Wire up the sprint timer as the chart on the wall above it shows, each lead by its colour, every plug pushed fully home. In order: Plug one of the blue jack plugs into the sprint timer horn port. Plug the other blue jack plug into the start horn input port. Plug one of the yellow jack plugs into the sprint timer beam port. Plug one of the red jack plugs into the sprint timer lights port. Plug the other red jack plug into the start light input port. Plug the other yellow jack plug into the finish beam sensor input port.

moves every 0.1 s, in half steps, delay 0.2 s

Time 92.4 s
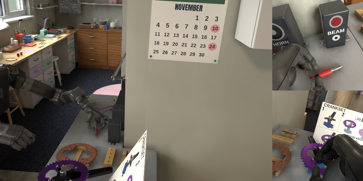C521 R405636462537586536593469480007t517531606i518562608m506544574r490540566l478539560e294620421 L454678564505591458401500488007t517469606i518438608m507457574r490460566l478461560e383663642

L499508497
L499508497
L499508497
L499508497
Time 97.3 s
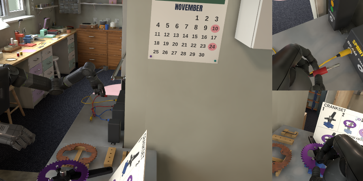C521 R405636462537586536593469480007t517531606i518562608m506544574r490540566l478539560e294620421 L454665649535587466494466406002t518465606i519442607m507455562r489457556l478458551e372654665

L500498500502500501500
hold
hold
L501500518
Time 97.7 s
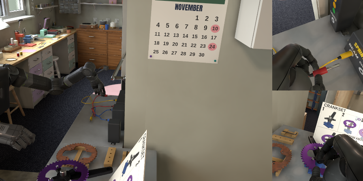C521 R405636462537586536593469480007t517531606i518562608m506544574r490540566l478539560e294620421 L455665650536587467495467406002t518465606i519442607m507455562r489457556l478458551e372654665

L504500538
L509504568e483484526
L513506594e481478531
L517506613498500499500e482476529
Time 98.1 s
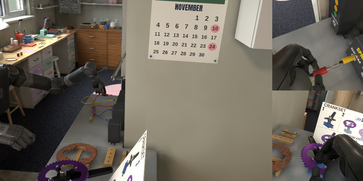C521 R405636462537586536593469480007t517531606i518562608m506544574r490540566l478539560e294620421 L455665655536588467495467406002t518465606i519442607m507455562r489457556l478458551e372654666

L519506612t501490495i501509496e489478521
L523512598t501488493i501510494
L528520574t501486492i501512493
L531526545t502485491i502514492
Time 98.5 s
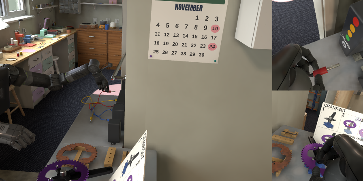C521 R405636463537586536593469480007t517531606i518562608m506544574r490540566l478539560e294620421 L460667678535587466495465406002t518465606i519442608m507455562r489457556l478458551e369648672

L531528519t502483490i503515491
L524522504i503516490
L516512498t502484491i502514491
Lt502489494i501510494
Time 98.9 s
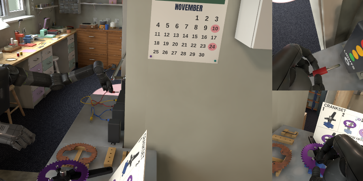C521 R405636462537586536593469480007t517531606i518562608m506544574r490540566l478539560e294620421 L466673684535587466495465406001t517465606i520443607m507455562r489457556l478458551e372648669

L501500498500498500500t501493497i500507497l500500499
hold
Lt501492496
Ll500500501
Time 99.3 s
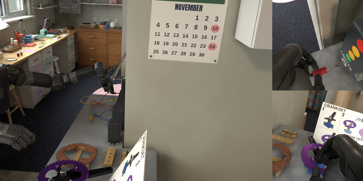C521 R405635462537586536593469480007t517531606i518562608m506544574r490540566l478539560e294620421 L466673684536587466496466406002t517465606i518442608m507455562r489457555l478458550e373648668

hold
hold
L499498497
hold
hold
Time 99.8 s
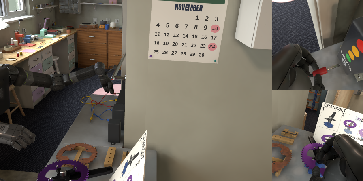C521 R405636462537586536593469480007t517531606i518562608m506544574r490540566l478539560e294620421 L466673684536587467496466406002t517465606i518442608m507455562r489457555l477458551e373648668

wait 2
L502500501
L504500502
L507500503
L509498504501500498500
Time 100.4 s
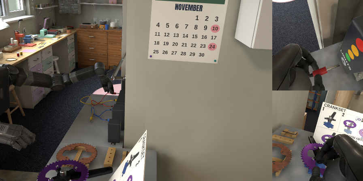C521 R405635462537586536593469480007t517531606i518562608m506544574r490540566l478539560e294620421 L467674683536587466496466406002t517465606i518442608m507455562r489457555l477458551e373648668

L509498504
L510498502
L511498500
L512498498
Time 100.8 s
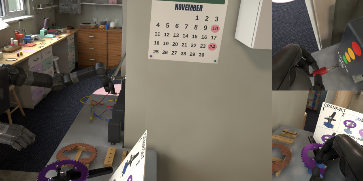C521 R405636462537586536593469480007t517531606i518562608m506544574r490540566l478539560e294620421 L469674684536587467496466406002t517465606i518442608m507455562r489457555l477458551e375647667

L511498500
L511498500i502508495l501500500
L509498499
L510496497
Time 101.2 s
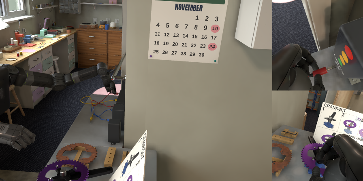C521 R405636462537586536593469480007t517531606i518562608m506544574r490540566l478539560e294620421 L471674684536587467496466406002t517465606i518442608m507455562r489457555l477458551e377646665

L510496497
L510498497t501490495i501510494
Lt502488494i502512493
Lt503486493i503513492
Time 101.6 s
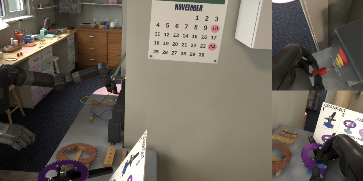C521 R405635463537586536593469480007t517531606i518562608m506544574r490540566l478539560e294620421 L472674684536587467496466406002t517465606i519442607m507455562r489457555l478458551e378645664

Lt503484492i503515491
L505498498t503483491i503516490
hold
L507498499
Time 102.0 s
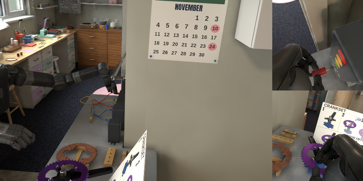C521 R405635463537586536593469480007t517531606i518562608m506544574r490540566l478539560e294620421 L473674684536587467496466406001t516465605i518442607m507455562r489457555l478458551e379645664

L510498497
L512496498
L510494496
hold
L505498493
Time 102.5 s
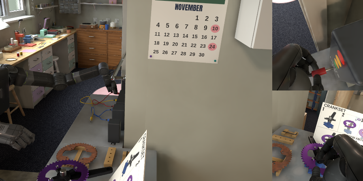C521 R405635462537586536593469480007t517531606i518562608m506544574r490540566l478539560e294620421 L473674684536587467496466406001t515465605i518442607m507455562r489457555l478458551e379645663

hold
L502500494
L502502494
L502504496
